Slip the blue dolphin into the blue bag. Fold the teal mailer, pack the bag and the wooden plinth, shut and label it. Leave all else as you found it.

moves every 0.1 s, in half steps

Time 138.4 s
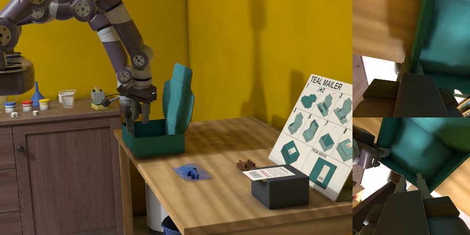C512 R465607738491596527587521455036e432493709 L455630773499600501527501404013e419512775

R478510391493440481521 L563500441499504498500
R474512390494438484500 L565500442
R474512388494438484537 L560502445499502498500
R474512388494438484500 L543508459
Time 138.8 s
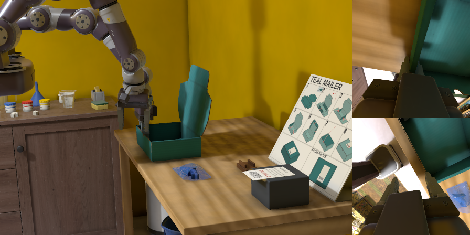C512 R462609715494598521600507498087e430491697 L469631760498600501525501403013e420524768

R474510398494442486500 L524514476499502498523
R483508437496462491500 L507512490
R493504475
hold
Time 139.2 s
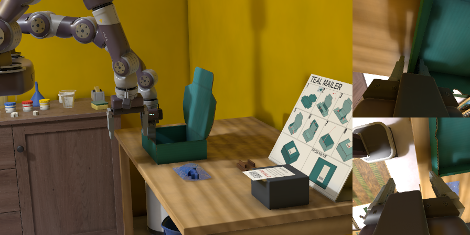C512 R459610701496598518597499525094e429491690 L473633757499600501524501403036e420530767

R497502497 L498492499
L499458498501500498500
L496422499
L491408504
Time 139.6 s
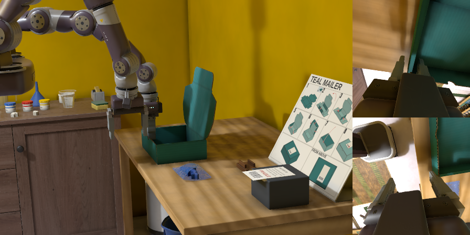C512 R459610701496598517597500525094e429491690 L473624758500600500524500403036e420520767

L483416514
L467440536
L450464558
L437480571
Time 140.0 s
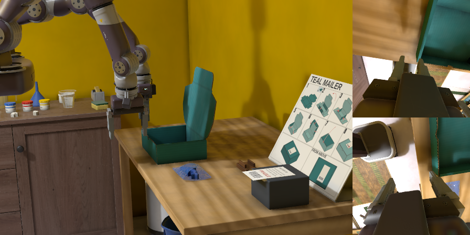C512 R459610701496598517597500525094e429491690 L467611765501600500524500403036e417503772

L432484574
L432486574
L434486575
L432486576
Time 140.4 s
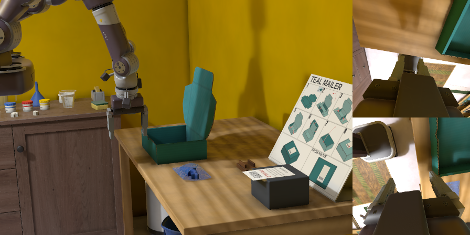C512 R458610701496598517597500525094e429491690 L453607782501600500524500403036e413491781

L432486576
L434486576
L434486576
L432486574
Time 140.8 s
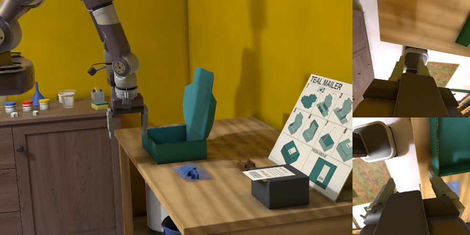C512 R459610701496598517597500525094e429491689 L439604799501600500524500403036e407484793

L438486569501498502500
L460492543
L483498514
hold
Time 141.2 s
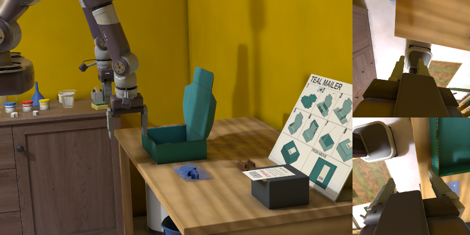C512 R458610701496598517597500525094e429491689 L431602808500600500525500403036e403480800

hold
hold
B505495500
B514486500
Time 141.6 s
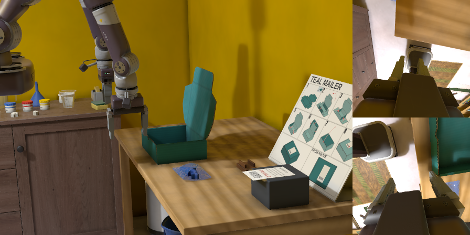C512 R459610701496599517597500525094e430491689 L431602808500600500525500403036e404480799

B525477499
B533469499
B540462499
B543458499
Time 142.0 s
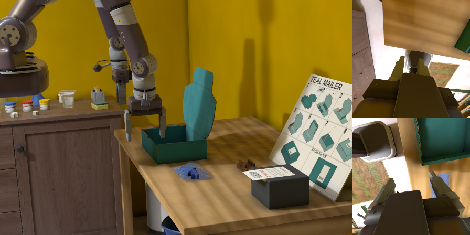C512 R476610692496598517597500525094e446492680 L448603799499600500525500403036e420481790

L494498498 B544458499
B543459499
B540463500
R493500494500500500500 B533469499
